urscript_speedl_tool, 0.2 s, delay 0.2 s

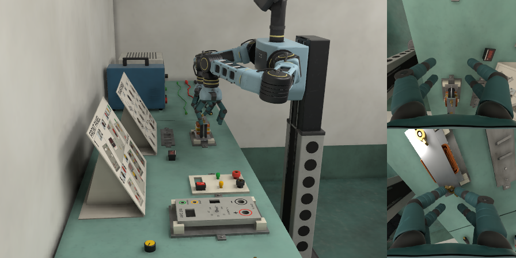R 48 523 1848, 0 100 0, -93 0 36, 12, tips 21 -15 129, 19 13 131, -19 20 131, -19 -20 131. L 68 474 1556, 0 100 0, -100 0 -9, 55, tips 19 36 131, 19 -35 131, -19 -35 131, -19 36 131. Base. Camera 635, 0 31 95, 100 -1 0

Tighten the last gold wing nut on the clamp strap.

speedl(in_tool([0.000, 0.000, 0.000, 0.00, 0.00, 0.19]), a=5) # right
rq_move(255) # right
set_thumb([0.000, 0.000, 0.000]) # right
set_index([0.000, 0.000, 0.000]) # right
set_middle([0.000, 0.000, 0.000]) # right
set_ring([0.000, 0.000, 0.000]) # right
speedl(in_tool([0.000, 0.000, 0.000, 0.00, 0.00, 0.00]), a=5) # left
rq_move(127) # left
set_thumb([0.000, 0.000, 0.000]) # left
set_index([0.000, 0.000, 0.000]) # left
set_middle([0.000, 0.000, 0.000]) # left
set_ring([0.000, 0.000, 0.000]) # left
set_base([0.000, 0.000, 0.00])
